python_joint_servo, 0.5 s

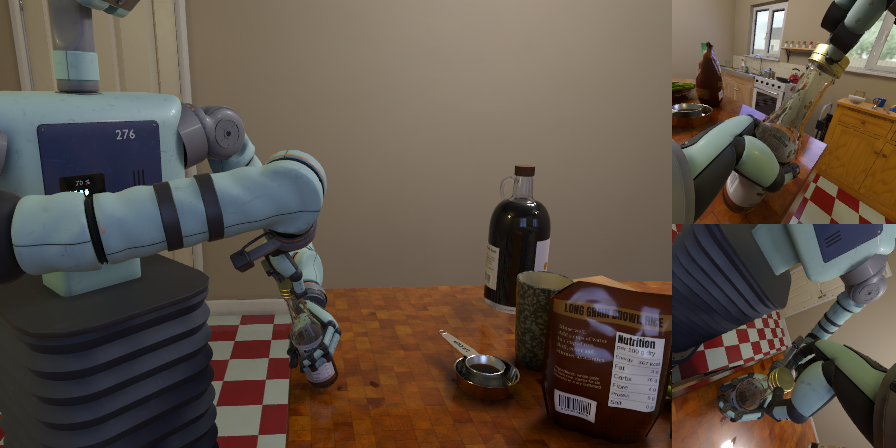R joints 77 18 -59 72 -97 100 50, 402 98 166, 6 32 -94, -93 36 6, 13, tips 13 23 91, 14 59 91, 6 38 53. L joints 4 39 -31 120 24 -34 92, 414 101 57, 24 -82 -52, -97 -21 -10, 3, tips 13 -26 101, 18 -45 101, 4 -39 102. Torso joints 323. Camera 879 -349 429, -64 73 -25, 75 66 0
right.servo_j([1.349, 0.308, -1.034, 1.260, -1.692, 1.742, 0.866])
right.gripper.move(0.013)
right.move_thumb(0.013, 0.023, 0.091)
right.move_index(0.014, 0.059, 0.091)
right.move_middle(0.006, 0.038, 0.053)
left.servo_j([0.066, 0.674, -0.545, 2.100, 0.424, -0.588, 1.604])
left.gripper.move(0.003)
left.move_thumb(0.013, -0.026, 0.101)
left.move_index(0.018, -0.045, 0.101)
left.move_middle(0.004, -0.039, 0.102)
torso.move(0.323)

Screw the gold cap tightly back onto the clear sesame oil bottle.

right.servo_j([1.217, 0.344, -0.922, 1.386, -1.744, 1.603, 1.203])
right.gripper.move(0.000)
right.move_thumb(0.017, 0.042, 0.081)
right.move_index(0.018, 0.040, 0.081)
right.move_middle(0.006, 0.037, 0.053)
left.servo_j([0.062, 0.669, -0.547, 2.087, 0.415, -0.568, 1.596])
left.gripper.move(0.000)
left.move_thumb(0.017, -0.063, 0.083)
left.move_index(0.016, -0.029, 0.094)
left.move_middle(0.005, -0.031, 0.097)
